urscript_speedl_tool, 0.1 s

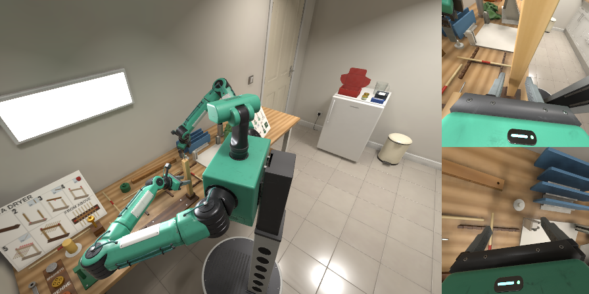R -276 877 1170, -10 94 33, 37 -27 89, 110. L -224 836 832, 56 52 65, 75 0 -66, 46. Base. Camera 1865, -1 59 81, 100 2 0

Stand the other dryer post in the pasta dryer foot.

speedl(in_tool([0.000, 0.000, 0.000, 0.00, 0.00, 0.00]), a=5) # right
rq_move(0) # right
speedl(in_tool([-0.064, -0.064, -0.081, 0.00, -0.64, -0.01]), a=5) # left
rq_move(149) # left
set_base([0.000, 0.000, 0.00])
